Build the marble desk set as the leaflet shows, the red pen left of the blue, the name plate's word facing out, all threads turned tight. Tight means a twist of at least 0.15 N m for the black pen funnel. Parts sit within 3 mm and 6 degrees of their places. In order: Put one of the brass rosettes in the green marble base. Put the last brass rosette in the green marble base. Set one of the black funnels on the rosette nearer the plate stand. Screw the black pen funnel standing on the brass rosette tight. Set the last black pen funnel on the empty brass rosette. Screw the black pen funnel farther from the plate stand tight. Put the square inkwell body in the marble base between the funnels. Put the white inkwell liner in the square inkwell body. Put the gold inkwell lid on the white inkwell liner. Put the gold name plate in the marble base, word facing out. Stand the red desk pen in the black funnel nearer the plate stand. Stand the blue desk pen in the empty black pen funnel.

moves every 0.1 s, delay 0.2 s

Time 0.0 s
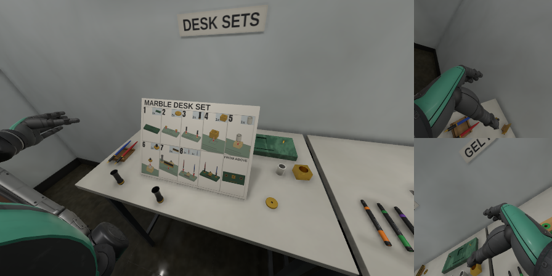C537 R624550293435522573572487568096t515488623i521606624m504606625r487607622l472604602e591597194 L378551352550519584586495449096t515512623i521394624m504394625r487393622l472396602e429602274 E522530

hold
Rm500498500
Ri498500500m500481499r500489501l500498501
Ri496500500m500456485r500458494l502476507
Ri495500500m502445462r502437467l506446496
Rm502458456r503449447l507439468
Ri498500500m502482469r502476456l505461455
Rr501496479l501489465
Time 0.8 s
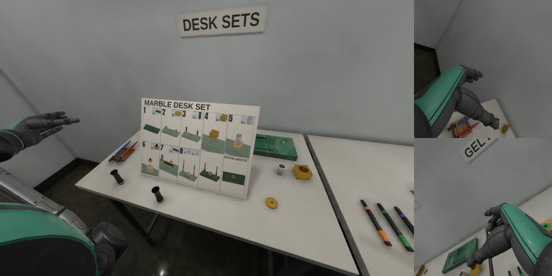C537 R624550293435522573572487568076t515488623i517605624m505553600r488551603l476563606e591597194 L378551352550519584586495450096t515512623i521394624m504394625r487393622l472396602e429602274 E522530

Rm500499494l500501483
Rm500500495r500500498
Rr500501496l501500497 E490507
E465526
Rr500500498 E434548
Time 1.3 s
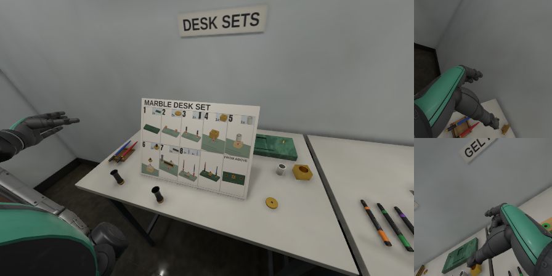C537 R623550293435522573572487568072t515488623i516605624m506544575r490539569l478539561e591597194 L378551352550519584586495450096t515512623i521394624m504394625r487393622l472396602e429602274 E522530

Rr500500499 E411565
E407568
E424555
hold
hold
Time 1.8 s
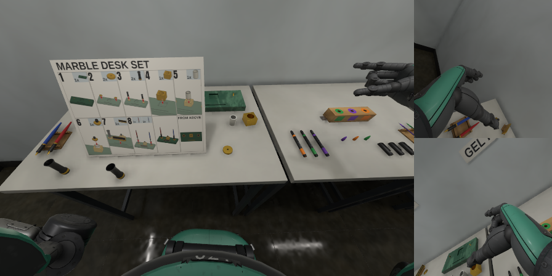C553 R591544337413522544542487590072t515488623i516605624m506544574r490540566l479539560e596591233 L340545302516519597599495485096t515512623i521394624m504394625r487393622l472396602e417596248 E500545

hold
hold
hold
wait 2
R488504496501495495500t500504501i500496501
R475509492502490490500t500510501i500491501
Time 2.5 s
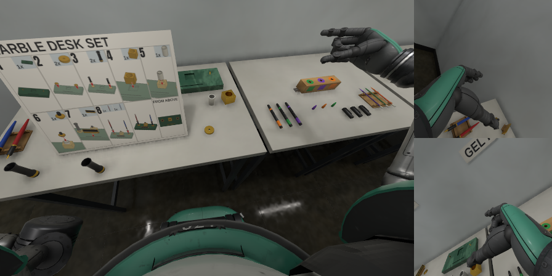C558 R578542348409522534532487594072t515488623i516605624m506544574r490540566l479539560e595590245 L333544285505519598600495496096t515512623i521394624m504394625r487393622l472396602e415594240 E494550

R464513489502486485500t500511501i500489501
R457515486503483482500t500511500i500487497
R453516485503481481500t500510495i499487489
R452518485503481481500t500512488i500486483
R453521485503481481500t501512483i501491486
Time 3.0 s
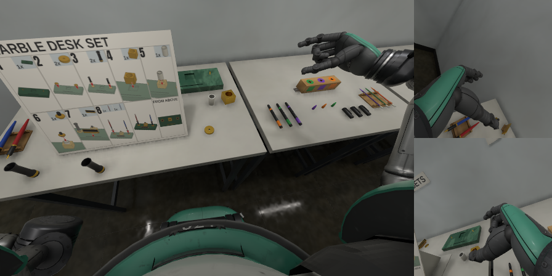C558 R563548342410540518510479597053t515500624i516592625m506544574r490540566l479539560e597589244 L333544285505519598600495496096t515512623i521394624m504394625r487393622l472396602e415594240 E494550

R453524485503481481500t500506490i501497493
R453528485503481481500t500505493i500499498
R453531485503482482500t499505499i500496499m500500499r500500499l500500499
R455534485503483483500t500501498i500499500m501500500r500501500
R457536486503484483500t500500499m501500500r500501500e494498518
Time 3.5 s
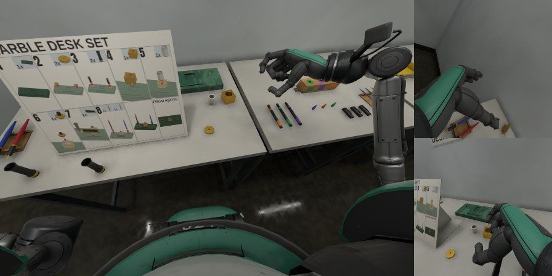C558 R538562333429570491467478592031t516515609i516578608m506544574r490540566l479539560e601584250 L333544285505519598600495496096t515512623i521394624m504394625r487393622l472396602e415594240 E494550

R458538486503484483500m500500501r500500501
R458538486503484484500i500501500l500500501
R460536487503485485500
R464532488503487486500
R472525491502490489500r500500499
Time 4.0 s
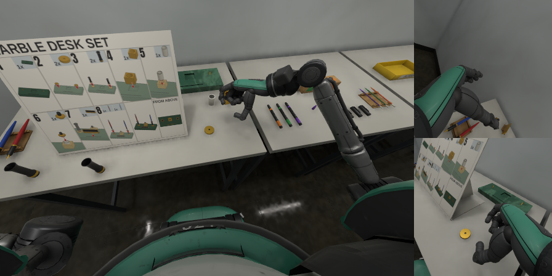C558 R515583325460589478435490575029t516516607i516577608m506544575r490540567l479539559e598583260 L333544285505519598600495496096t515512623i521394624m504394625r487393622l472396602e415594240 E494550

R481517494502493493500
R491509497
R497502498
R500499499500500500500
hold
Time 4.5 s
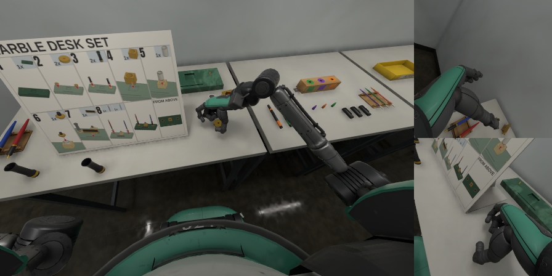C558 R503596321481595476422500563029t516516607i516577608m506544575r490540566l479539560e590584267 L333544285505519598600495496096t515512623i521394624m504394625r487393622l472396602e415594240 E494550

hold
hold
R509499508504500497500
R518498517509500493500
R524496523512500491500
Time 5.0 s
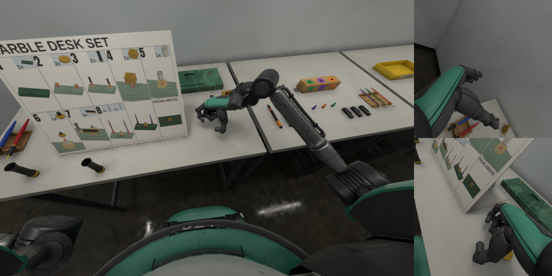C558 R503596321481595476422500563029t516516607i516577608m506544575r490540566l479539560e590584268 L333544285505519598600495496096t515512623i521394624m504394625r487393622l472396602e415594240 E494550

R527496525513500490500
R523497521512500491500
R516498515509500493500
R508499507
hold
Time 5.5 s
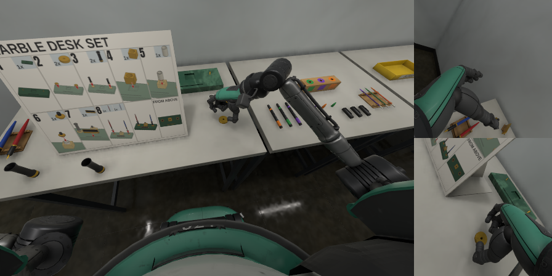C558 R515594333496600496422500563029t516516607i516577608m506544575r490540566l479539560e595579269 L333544285505519598600495496096t515512623i521394624m504394625r487393622l472396602e415594240 E494550

hold
hold
R500507499500501499500
R499515498
R499518498501501499500
R500517499501501500500
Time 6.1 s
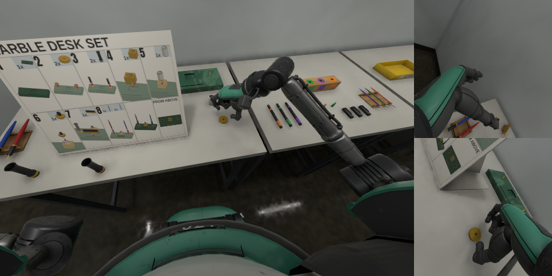C558 R517595335500600500422500563029t516516607i516577608m506544575r490540566l479539560e596578269 L333544285505519598600495496096t515512623i521394624m504394625r487393622l472396602e415594240 E494550

R501515499
R500512500
R500507500
hold
hold
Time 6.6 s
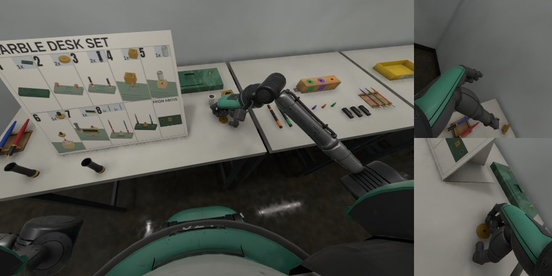C558 R517604334500600500423500564029t516516607i516577608m506544575r490540566l479539560e597580266 L333544285505519598600495496096t515512623i521394624m504394625r487393622l472396602e415594240 E494550

hold
R500501500t500502499i500497500
Rt501505499i501495500
Rt501506500
Ri501495500
Ri500496500
Rt500501500i500496501
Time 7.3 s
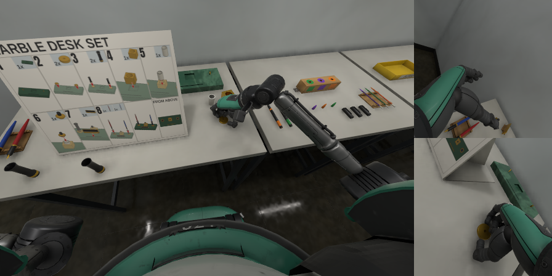C558 R517605334500600500423500564022t517521606i517573607m506544575r490540566l479539560e597580266 L333544285505519598600495496096t515512623i521394624m504394625r487393622l472396602e415594240 E494550

Rt500499500i500501501
Ri500499500m500500499l500500499
Rt500501499i500497499m500500497r500500497l501500497
hold
Rt500504499i500496499m500500497r500500497
Rm500500497r500500497l500500497
Ri500496500m500500497
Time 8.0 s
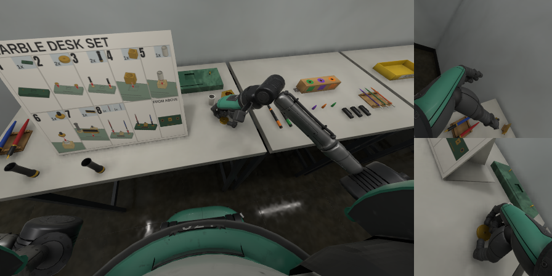C558 R517605334500600500423500564019t517522606i517569607m506544572r490540563l479539557e597580266 L333544285505519598600495496096t515512623i521394624m504394625r487393622l472396602e415594240 E494550

Rm500500497r500500497
R500495500m500500497r500501497l500501498
R500489500m500500497
R500481501
R499474504500501500500i501495498m500501498r499501499l500501499
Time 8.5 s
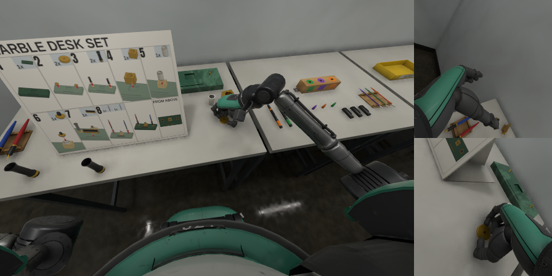C558 R517603334500600500423500564018t517523607i517569608m506544567r490540559l479540554e597580266 L333544285505519598600495496096t515512623i521394624m504394625r487393622l472396602e415594240 E494550

R497468516500505500500
R494466530500509500500
R492466539500512500500
R491466543500513500500
R491470546500514500500
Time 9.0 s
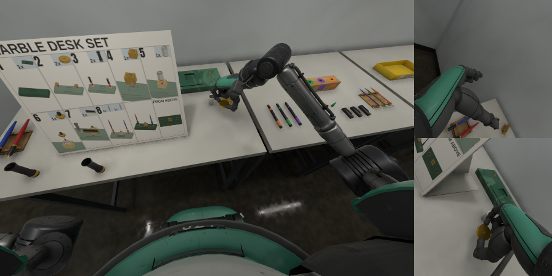C558 R515588343500600500430500571019t517523607i517569608m506545565r490541558l478541553e592577275 L333544285505519598600495496096t515512623i521394624m504394625r487393622l472396602e415594240 E494550

R491475548501515500500
R490487551501516499500
R489499553501517499500
R490512553501516500500
R491522550501515500500
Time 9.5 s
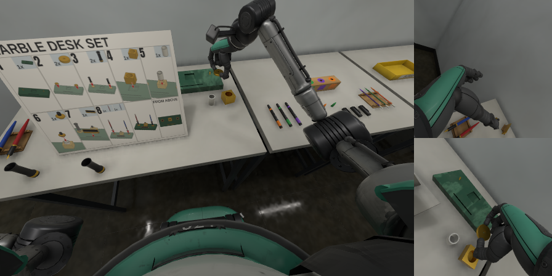C558 R510576369501600499452501588019t517523607i517569608m506545565r490541558l478541553e575568293 L333544285505519598600495496096t515512623i521394624m504394625r487393622l472396602e415594240 E494550

R492527545502514500500
R492525540502513500500
R494520530502510500500
R496514520502506500500
R499508510501503500500
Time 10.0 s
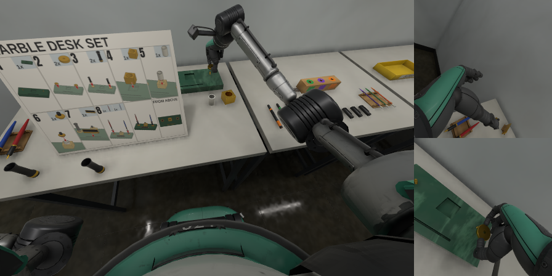C558 R505587394500600499476501597019t517523607i517569608m506545565r490541558l478541553e557559300 L333544285505520598600495496096t515512623i521394624m504394625r487393622l472396602e415594240 E494550

hold
hold
R501501500501500500500
hold
R500501500
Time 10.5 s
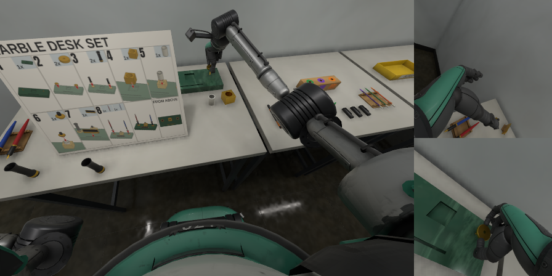C558 R505589398500600500480500598019t517523607i517569608m506545565r490541558l478541553e552557302 L333544285505519598600495496096t515512623i521394624m504394625r487393622l472396602e415594240 E494550

R498506500
R497511500
R498509501
R500504501
R501501501
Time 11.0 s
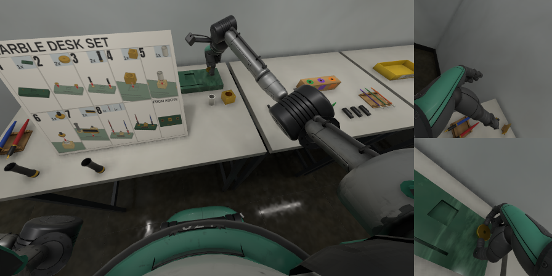C558 R504593398500600500480500598019t517523607i517569608m506545565r490541558l478541553e551558301 L333544285505519598600495496096t515512623i521394624m504394625r487393622l472396602e415594240 E494550

R501502501
R501502501
R501502501
R501501501
R501501501
